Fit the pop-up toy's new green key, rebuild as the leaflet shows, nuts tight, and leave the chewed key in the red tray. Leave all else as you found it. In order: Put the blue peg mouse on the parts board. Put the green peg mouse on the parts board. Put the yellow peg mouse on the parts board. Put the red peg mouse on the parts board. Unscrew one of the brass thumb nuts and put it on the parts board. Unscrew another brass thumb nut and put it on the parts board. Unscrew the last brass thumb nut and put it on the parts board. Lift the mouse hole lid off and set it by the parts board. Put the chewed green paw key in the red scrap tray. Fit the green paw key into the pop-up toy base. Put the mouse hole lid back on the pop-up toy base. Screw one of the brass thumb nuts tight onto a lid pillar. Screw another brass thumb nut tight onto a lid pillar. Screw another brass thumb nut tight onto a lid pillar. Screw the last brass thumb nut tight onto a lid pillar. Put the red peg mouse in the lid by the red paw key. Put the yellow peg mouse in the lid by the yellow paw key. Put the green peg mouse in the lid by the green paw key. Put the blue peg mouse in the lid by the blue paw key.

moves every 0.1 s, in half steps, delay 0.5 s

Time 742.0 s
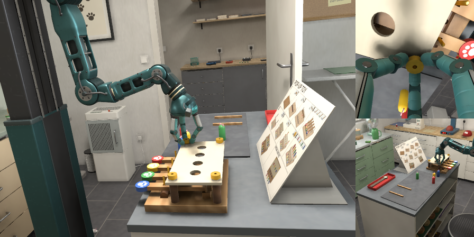C516 R498589488500600500406500535021t500481652i516509652m485509653e417542507

R499500499500614500500i488494494m513493493
R499498501500614503500i488494494m513493493
R499498501500606503500t500505498i491496496m510495495
R497498500500568503500t500502500i497499499m503498499
R497498500500520500500t500499500i501500500m499500500
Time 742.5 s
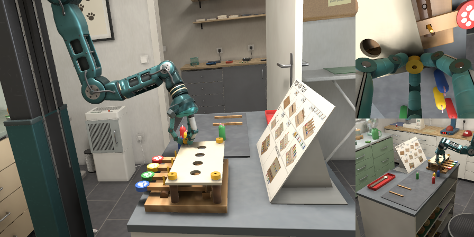C516 R498589488500600501452500588020t500481651i516509652m485509652e424541508

R499498501500458500500i501501500m499501500
R497500503500412500500t500498500i501501500m499501500
R499500501500390500500t500497500i502501500m498501500
R500500500500386500500
R501500499500384500500t500498499m498501499
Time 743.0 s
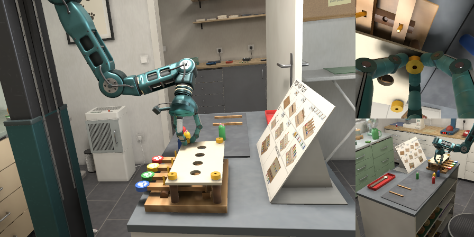C516 R498590488500600500540500592020t500481652i516509652m485509652e439537508

R500500500500384497500t500502501i498499501m503498500
R499500499500386497500t500503501i496498500
R500498500500394497500
R503498500500432497500t500500499i497498498m501499499
R507500499501480496500t500505498i491495496m506497497
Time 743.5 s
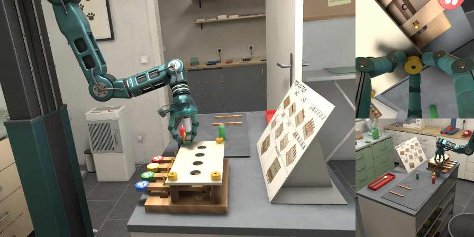C516 R498589488499600501471499596027t500477652i518511652m482510653e428540508

R507502499500540497500t500510496i485491493m510495495
R507500499501586499500t500512495i483490491m511494494
R507500499500608500500i485491493m511494494
R506500497499614499500t500510496i487493493
R503498497499614499500i491495496m511493494
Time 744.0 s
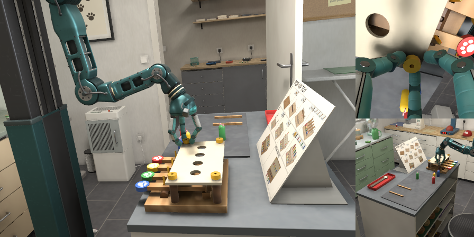C516 R497589489499600500407499537028t500476653i521512654m484509653e418542508

R503498497497614500500
R503500497499614501500
R501500496499608501500t500507497i493496497m508495496
R499498496499570501500t500502499i498499499m503498499
R499498496499522501500t500499500i500500499m499500500
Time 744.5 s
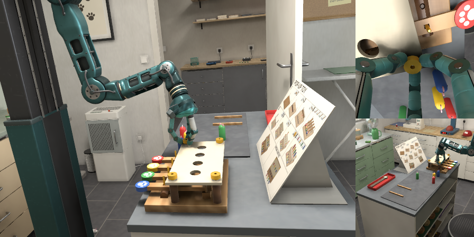C516 R497590489500600501452499588019t500479652i514508651m486508651e424541508

R499500496500462500500t500499500i501501500m499501500
R497500497500414500500t500498500i501501500m498501500
R497500497500390500500t500497500i501501500m498501500
R499500499500386500500m498501499
R499500499500386500500t500500499
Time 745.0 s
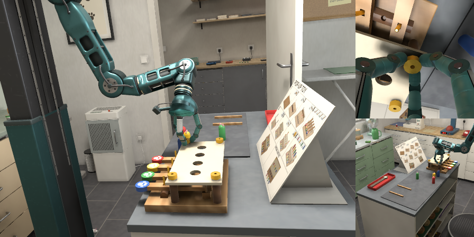C516 R498590489501600500539500592020t500478652i514508652m486508652e439537508

R500500500500386497500t500502500i499499500m502499500
R500500500500386497500t500504500i497498500m502499501
R500498500500394497500t500503501i497499501
R501498499500434497500t500504501i501501501m502499501
R503500497500482497500t500504500
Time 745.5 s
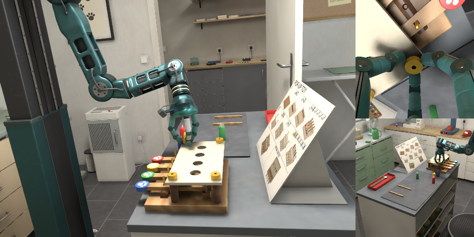C516 R498590488499600501471499596026t500475652i517510652m483510652e428540508

R501502499500540500500t500501500i497498499m501499500
R500502500501586501500t500503498i492495497m506497497
R500502500500610500500t500506497i488493495m510494495
R501500499500614500500t500510495i487493493m513492492
R501500499499614501500m513493493
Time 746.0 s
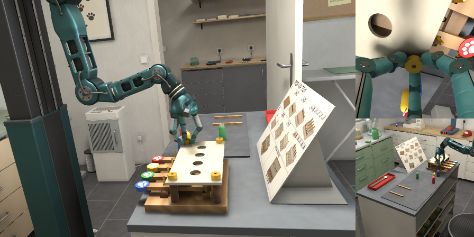C516 R498589488500600500407500537023t500478653i517510653m484509653e417542508

R501500499499614501500i489494494
R501500499499614501500
R500500497499606501500t500507497i492495496m509494495
R499500499500568503500t500502499i497498499m503498499
R499500499501520501500t500499500i501500500m499500500
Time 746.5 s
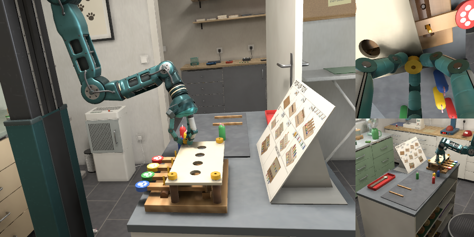C516 R498590488500600501452499588019t500480652i515508652m485509652e424541508

R499500499501460501500t500499500m499501500
R499500499500412500500t500498500i502501500m498501500
R497500500500390500500t500498500m498501500
R497500500500386500500t500496500i502501500m497502500
R499500499500386500500t500498500
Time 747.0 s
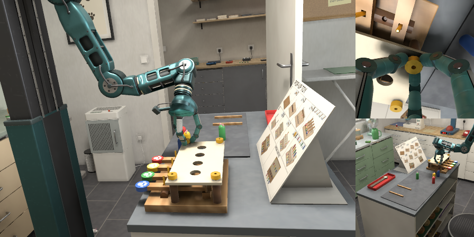C516 R498590489501600500539500592020t500480652i515509652m485509652e439537508

R500500500499386499500t500503500i498499500m503498500
R500500500500386497500i497498500
R500500500500394497500t500504500
R501500499500432497500t500501500i499499499m501499499
R501500499501482499500t500503499i494497497m506496497
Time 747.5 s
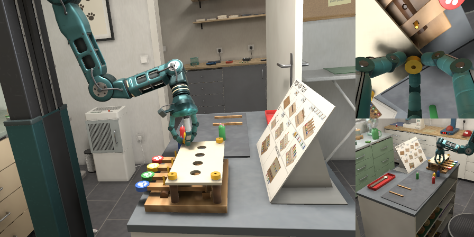C516 R498589488499600501471499596026t500476652i517510652m482510652e428540508

R499502499501542499500t500507497i489494494m512493494
R500502500500586500500
R501500501500608500500t500505497i492495496m508495495
R501500499500614500500t500506497i491495496m509494495
R501500499500614500500t500507497i490494495m510494495
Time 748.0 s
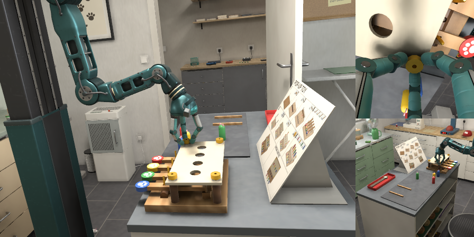C516 R498589488500600500407500537024t500479652i517510653m482510653e418542508

R501500499499614501500t500508497m511493495
R500500500500612503500
R499500499501606501500t500506498i492495496m508495496
R499500499500568500500t500502499i497498499m503498499
R499500499499520501500t500499500i501500500m499500500
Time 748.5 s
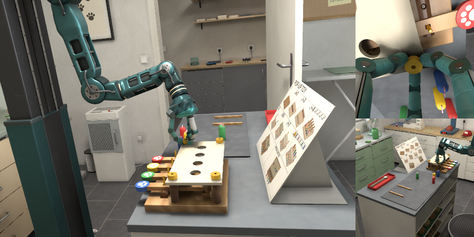C516 R498590488500600501452500588020t500480651i515509652m485509652e424541508

R497500500500458503500t500498500m499501500
R497500500501412501500t500498500i501501500m498501500
R497500500500390500500t500497500i502501500m498501500
R500500500501384499500t500498500m498501500
R500500500501384499500t500500499
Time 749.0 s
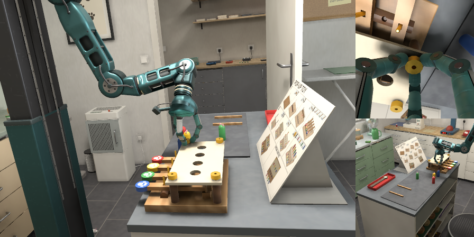C516 R498590488501600500540499592020t500480652i515509652m485509652e439537508

R500500500500384497500t500501501i498499501m501499501
R500500500500386497500t500503501i497498500m503498500
R501500499500394497500
R504500499499432496500t500500499i496497498m502499499
R506502500500472494500t500504498i489494495m506496497
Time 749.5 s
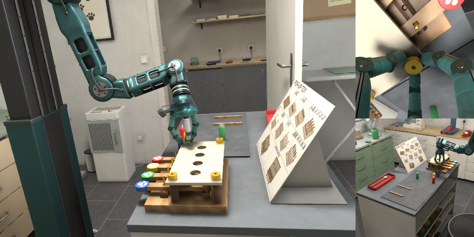C516 R498590488499600501471499596026t500476652i518510652m482510652e428540508

Rt500509496i484491492m510494494
R511500500501498499500t500511496i483490491m510494494
R511500500t500510496m509495495
hold
R511500500500506497500
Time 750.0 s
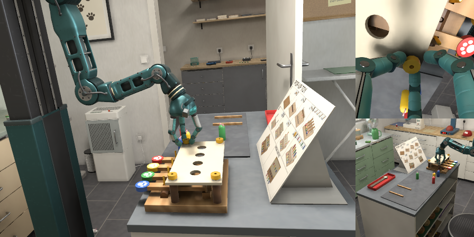C516 R497589488499600500407499537028t500476653i521512654m484509652e417542508

R514500500500544497500
R517500500500584497500
R514500500500606497500i485492493
R513498499500614497500
R513498499500614497500
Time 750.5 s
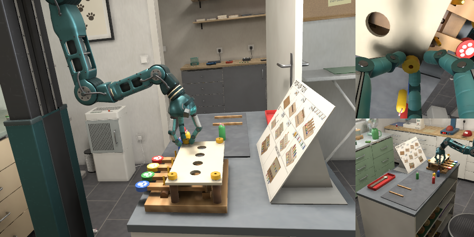C516 R496590488499600500406499535025t500476652i521512654m486508651e417542508

R511498497499614499500m511494495
R510498496499614499500m511494494
R509498494500608500500t500505498i493497497m508495496
R507498496499572501500t500502499i498499499m503498499
R506498494499522501500t500499500i501500500m499500500
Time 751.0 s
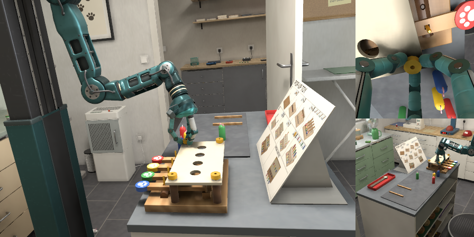C516 R497590489499600501452499588019t500479651i514508651m486508651e424541508

R504500496499460499500t500499500m498501500
R503500497500414497500t500498500i501500500m498501500
R499500499500390500500m498501500
R500500497499386499500i499499499
R501500496499386499500t500501500
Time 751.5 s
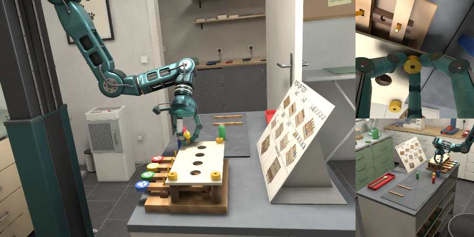C516 R498590489500600501539499592019t500478651i514508651m486508651e439537508

R503500497500386497500t500501501i500500499m500500502
R501500499500388497500t500503501i500500501m501499501
R503500500500394497500t500503501i499500500m502499501
R506500497499432496500t500504500i499499499
R507500496500480497500t500501500i495497498
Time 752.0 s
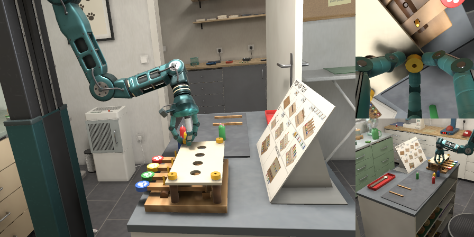C516 R498590489499600501471499596026t500476651i518510652m484509651e428540508

R509502494500540497500t500504498i489494495m505497497
R510502496501586499500t500507496i484491493m509495495
R507502499501608499500t500509496i482489492m512493493
R504500499500614500500i485491493
R503498500499616501500i487493494
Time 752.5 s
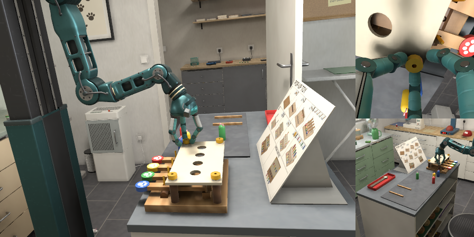C516 R498589489499600500407499537028t500479653i525514655m485509652e418542507

R503498500499616501500i489494495
R503500500500616500500m510493494
R503500500500610500500t500505498i492495496m508495496
R504498501499572501500t500502500i495497498m503498499
R506498503497524500500t500499500i496498498m501500500
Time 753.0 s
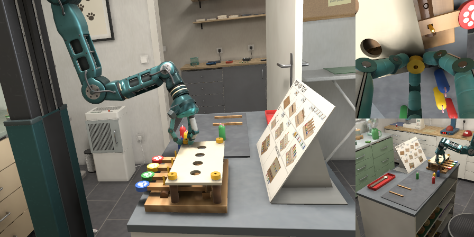C516 R498590488500600501452499587021t500482651i519511652m486508651e425541508

R506500503499462499500t500499500i497498499m500500499
R503500503500414497500t500498499i498499498m499501499
R500500500499394499500m498501500
R499500499499388499500t500499499
R499500499500388500500i499499500
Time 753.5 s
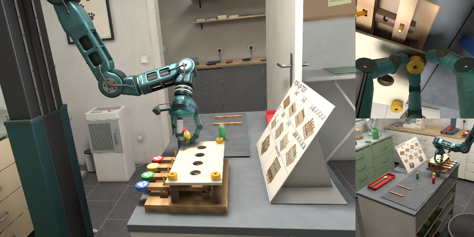C516 R498590488500600501538499593025t500481652i524514654m485509652e439537507

R499500499500388500500t500500501m500500501
R500502500500388497500t500501501i497498500m502499501
R500500500500394497500t500502501i500500501
R501500499500432497500t500503501i498499499
R506500494500482497500t500499500i496497498
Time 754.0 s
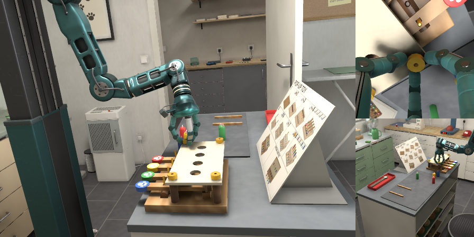C516 R499590488500600501470499595027t500478651i522512652m484509651e428540508

R507502493499540499500t500503499i490494496m506497497
R506502494500586500500t500506497i485491494m510494495
R504502499500608500500t500508496i483490492m514492492
R504500499500614500500
R503500497499616501500i488493494
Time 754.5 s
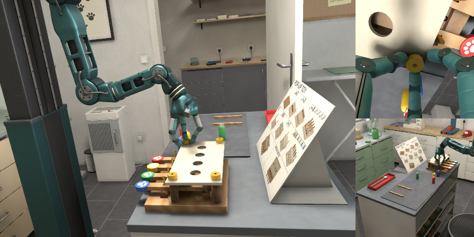C516 R498590489500600500407499537030t500479652i526515654m484509653e418542507

R500500494499618501500
R500500492499618501500t500508497i492495497
R500502489497612503500t500508497i496498498m512493494
R497504486497576503500t500506498i501501501m505497498
R493502493499526504500t500501500i502501501m492505504
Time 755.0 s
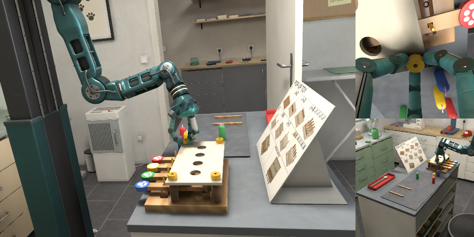C516 R499590489501600501451499587023t500481651i519511652m485509653e424541508

R492502497500464503500t500498500i501501500m491505504
R494500500499416501500
R494502500497392500500
R499502499499386499500t500501500m497502501
R499502499500386500500m497502501
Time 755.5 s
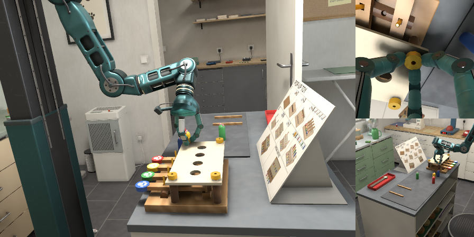C516 R500590489502600501537499593019t500478652i517510650m490506650e439537508

R499502499499386499500t500501501i503502502m502499500
R499502499499388499500t500503501
R500502500499394499500t500503501
R500502500499434499500t500504500
R501502499501482499500t500501499i497499499m504498498
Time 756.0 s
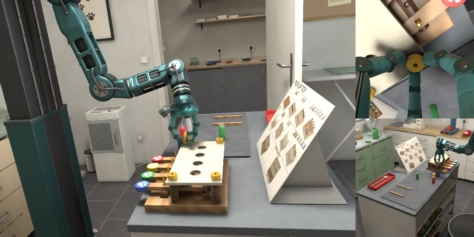C516 R499590488500600501470499596027t500476652i519511651m483510653e428540508

R499502499501542501500t500504498i493496497m509495495
R499502499501586501500t500507497i488493495m514492493
R501502499500608500500t500507497i489493495m514492493
R501500499500612500500
R501500499499614501500i491495496
